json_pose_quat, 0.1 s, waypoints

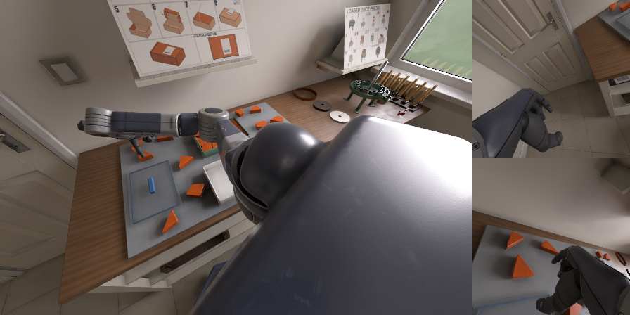R 613 -294 103, -1 0 -100, 41 -91 0, 52, tips 15 1 124, 15 92 125, 7 44 74, -10 40 66, -21 39 60. L 382 379 171, 0 0 -100, -98 17 0, 28, tips 15 -17 124, 15 -76 125, 6 -43 74, -10 -40 66, -21 -39 59. Base. Head -61 50. Camera 70 -67 578, 31 -57 -77, -88 -48 0
{"right": {"position": [0.613, -0.294, 0.103], "rotation": [0.002, -0.978, -0.209, 0.003], "gripper": 0.052, "thumb": [0.015, 0.001, 0.124], "index": [0.015, 0.092, 0.125], "middle": [0.007, 0.044, 0.074], "ring": [-0.010, 0.040, 0.066], "little": [-0.021, 0.039, 0.060]}, "left": {"position": [0.382, 0.379, 0.171], "rotation": [0.001, -0.643, 0.766, -0.001], "gripper": 0.028, "thumb": [0.015, -0.017, 0.124], "index": [0.015, -0.076, 0.125], "middle": [0.006, -0.043, 0.074], "ring": [-0.010, -0.040, 0.066], "little": [-0.021, -0.039, 0.059]}, "base": [0.000, 0.000, 0.000], "head": [-1.072, 0.872]}

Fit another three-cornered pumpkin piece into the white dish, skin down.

{"right": {"position": [0.638, -0.283, 0.094], "rotation": [0.000, -0.991, -0.130, 0.000], "thumb": [0.015, 0.002, 0.124], "middle": [0.007, 0.044, 0.073]}, "left": {"position": [0.382, 0.380, 0.171], "middle": [0.006, -0.044, 0.074]}, "head": [-1.058, 0.872]}
